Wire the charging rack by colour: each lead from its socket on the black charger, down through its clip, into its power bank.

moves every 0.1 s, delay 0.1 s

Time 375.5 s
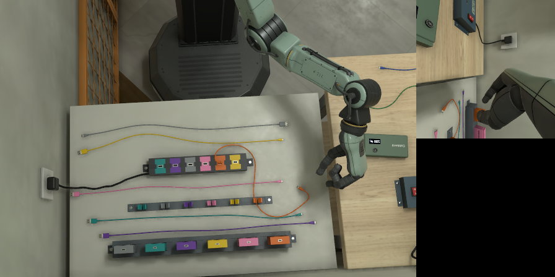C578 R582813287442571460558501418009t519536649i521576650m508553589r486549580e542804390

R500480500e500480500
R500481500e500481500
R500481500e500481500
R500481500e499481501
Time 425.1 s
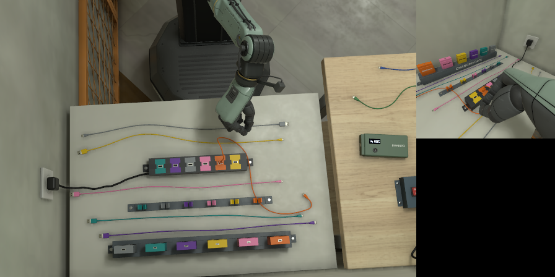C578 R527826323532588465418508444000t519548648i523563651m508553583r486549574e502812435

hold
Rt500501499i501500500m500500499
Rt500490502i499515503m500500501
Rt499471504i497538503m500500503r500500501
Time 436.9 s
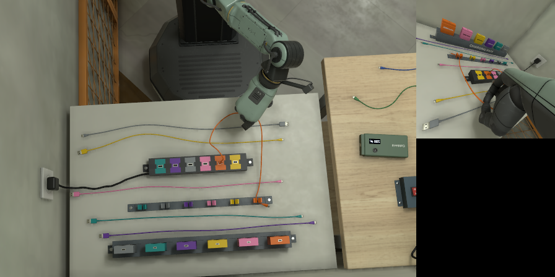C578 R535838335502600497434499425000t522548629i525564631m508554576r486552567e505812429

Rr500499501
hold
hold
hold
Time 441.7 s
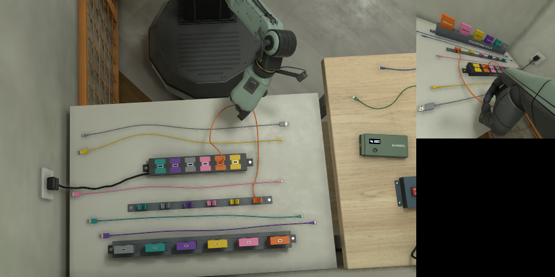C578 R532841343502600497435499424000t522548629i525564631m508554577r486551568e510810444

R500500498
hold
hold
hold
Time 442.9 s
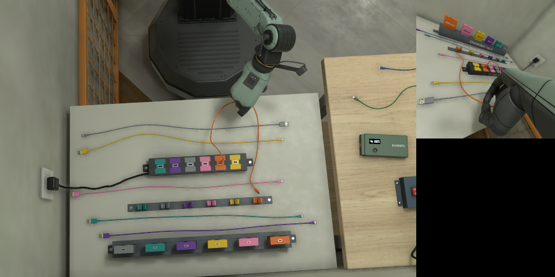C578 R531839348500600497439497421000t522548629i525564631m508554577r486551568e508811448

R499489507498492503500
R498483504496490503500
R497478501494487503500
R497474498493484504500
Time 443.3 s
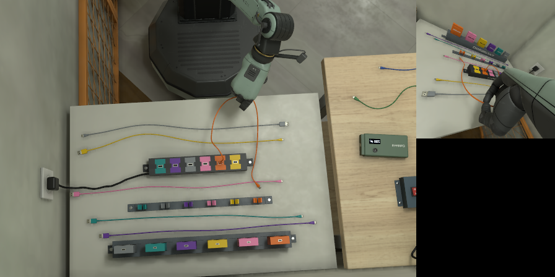C578 R531833350496600492451491414000t522548629i525564631m508554577r486551568e505811453

R497470495492482504500t501506497i501495498
R497469493492481504500t501507496i501494497m500500499r500501499
R497469491494480503500t501508495i501493496
R497470489496480502500t501509495i501492496
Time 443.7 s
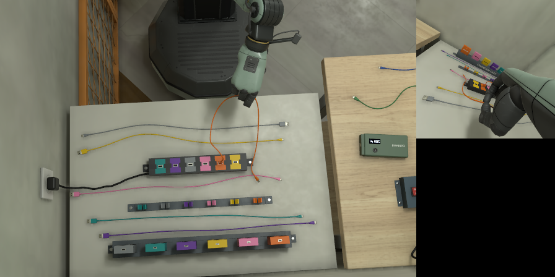C578 R529819347494598479478478405000t522548629i525564631m508554576r486552568e503812456

R496470488498479502500t501510494i501492495
R496469486500478502500
R496469485501478501500
R496470485501477500500
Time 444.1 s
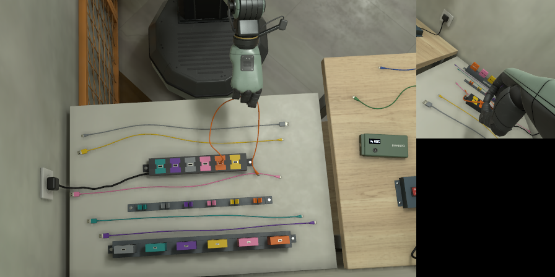C578 R528805341499597476510476403000t522548629i525564630m508554576r486552567e505811446

R496471486501477500500
R494473489501477498500
R493477492502477496500
R491482495502478493500
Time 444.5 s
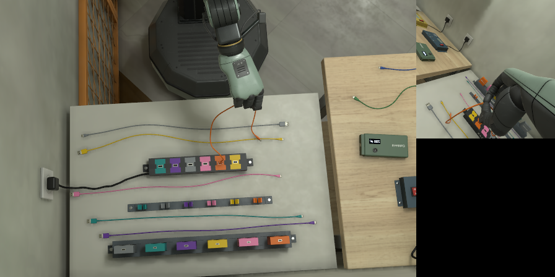C578 R526793336508597478543477413000t522548629i525564630m508554576r486552567e502807428

R490485497502478491500
R489487500502477490500
R488490502503478489500
R488494504502481488500
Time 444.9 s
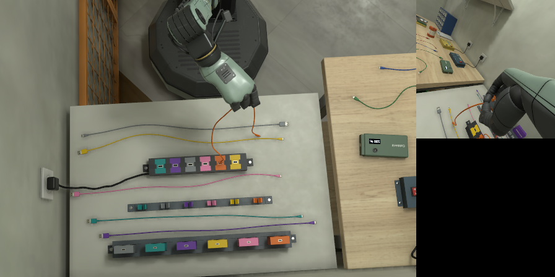C578 R522786335527595486567471432000t522548629i525564630m508554576r486552567e493802417

R490499507501484487500
R491504512501487487500
R491508515500490488500
R491511516499492488500
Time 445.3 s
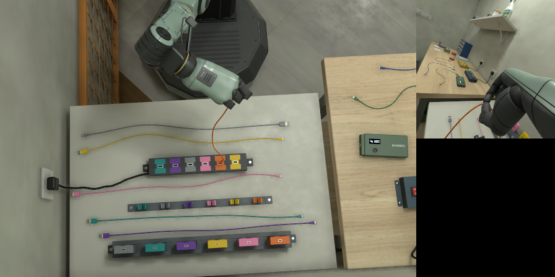C578 R518787340548587496575456450000t522548629i525564630m508554576r486552567e488802419

R491511516499492488500
R492510514500493489500
R493510512500494491500
R496507509500496494500t501508495i501493496
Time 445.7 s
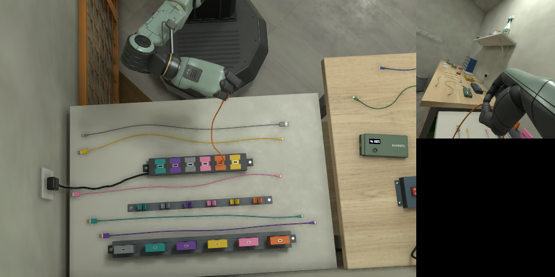C578 R515790346561579500571445457000t522548629i525564630m508554576r486552567e487804425

R498504506500498496500t501506497i501495498
R499502503500499498500t501505497i501496498
hold
Rm500500501
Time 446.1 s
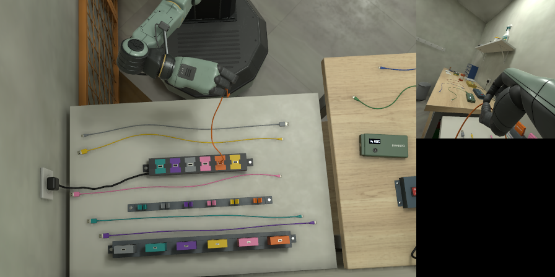C578 R514792349566575501569440460000t522548629i525564631m508554576r486552567e487805426

Rr500499501
hold
R500500500
hold
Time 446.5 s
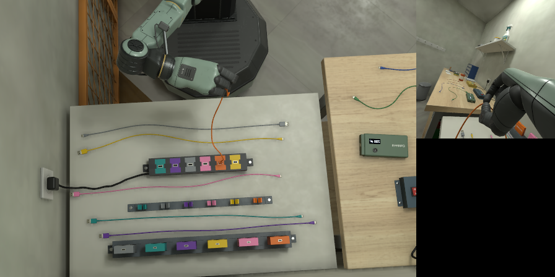C578 R514792349565576502570441460000t522548629i525564631m508554577r486551568e487805426

hold
hold
hold
R499503503499500499500
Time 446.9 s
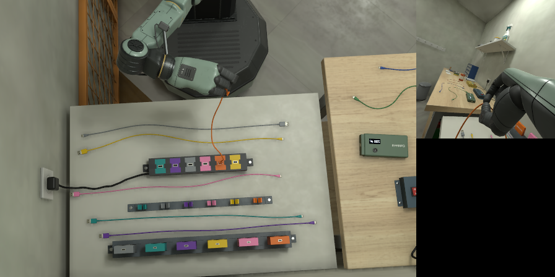C578 R514792349565576502570441460000t522548629i525564631m508554577r486551568e487805426

R498508506498500498500
R497513511497500497500
R496517515496500496500
R495523519495500496500
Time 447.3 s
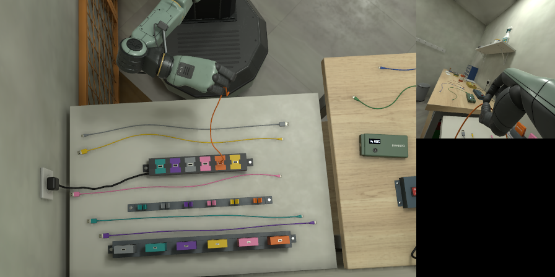C578 R513797353569573498567436463000t522548629i525564631m508554577r486551568e488807432

R494529521494500496500
R494532520493501498500
R494535518493501502500
R495537517493501505500
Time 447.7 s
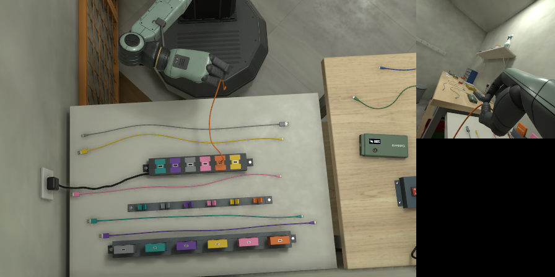C578 R511809361571570490564430468000t522548629i525564631m508554577r486551568e493810444

R495538516493502507500t501507497i501495498
R496538514493502508500t501507496i501494497m500500499r500501499
R497538511493501509500t501508495i501493496
R497536507493500510500t501509495
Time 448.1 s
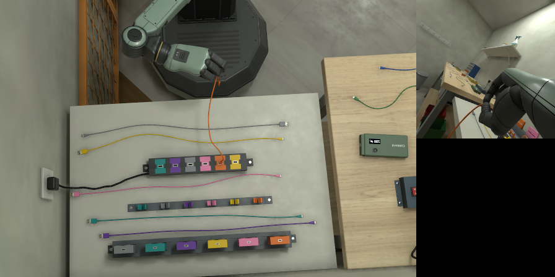C578 R509826367563575480570434474000t522548629i525564631m508554576r486552568e498811453

R498535504494499511500t501510494i501492495
R499534502494499512500
R500533501494499512500
R500529500494499511500
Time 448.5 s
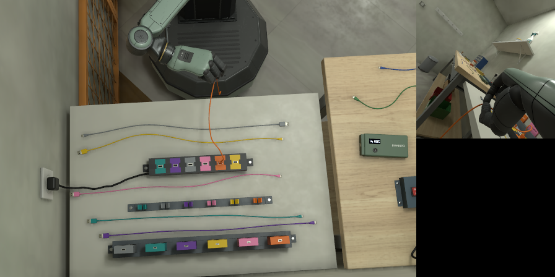C578 R507844368549583472582446482000t522548629i525564630m508554576r486552567e500812456

R500526499495499510500
R500523499495500508500
R500519499495500507500
R500514499496500505500t501508495i501493496
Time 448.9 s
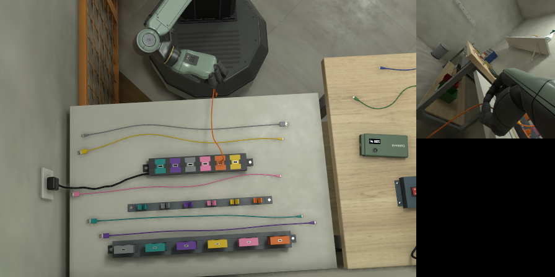C578 R507854367539586467588454486000t522548629i525564630m508554576r486552567e502812459

R500511499496500504500t501508496i501494497
R501507499497500503500t501505497i501496498
R501504500499501502500
R500502500m500500501
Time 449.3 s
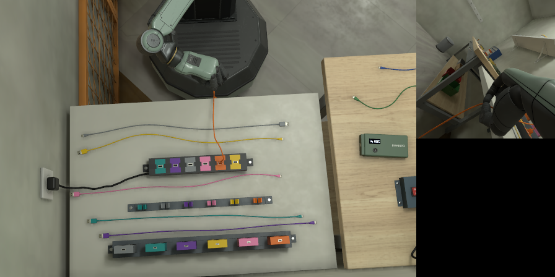C578 R507858367535586462590458488000t522548629i525564631m508554576r486552567e503812460

Rr500499501
hold
hold
hold
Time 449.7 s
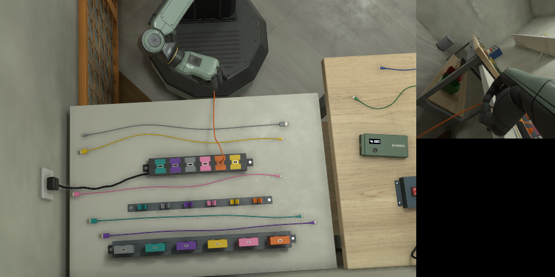C578 R507859367534586462590459487000t522548629i525564631m508554577r486551568e503812460

Rt500503498i500498499m500500501r500500501
Rt500496499i499505499m500499506r501499505
Rt500488500i498513500m500501508r501499506
Rt500485500i498515500m500499511r500499507
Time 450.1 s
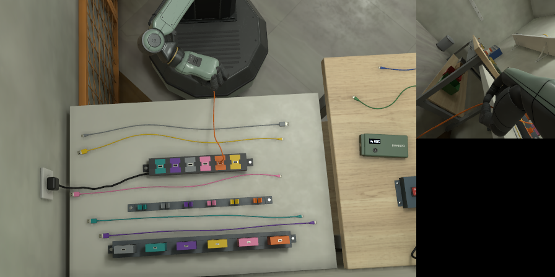C578 R507859367534586462590459487000t522546628i525566630m508553580r486550571e503812460

Rr500499506
Rr500499505
Rr500499503
hold
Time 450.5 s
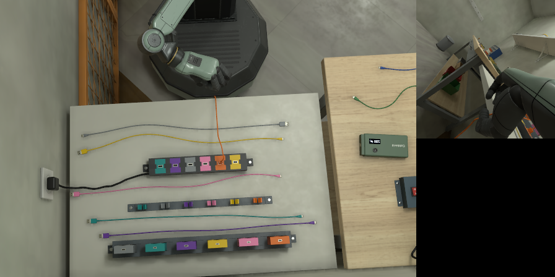C578 R507859367534586462590459487014t522533629i523580630m508552589r487549579e503812460

hold
hold
hold
hold
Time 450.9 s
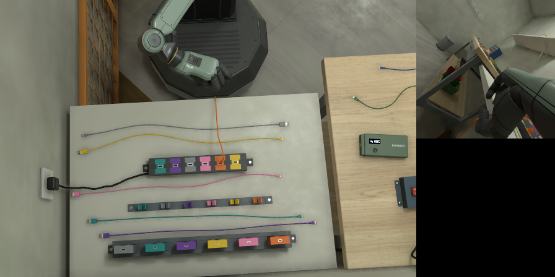C578 R507859367534586462590459487014t522532629i523580630m508552589r486549579e503812460

hold
hold
R500499501
R499497501
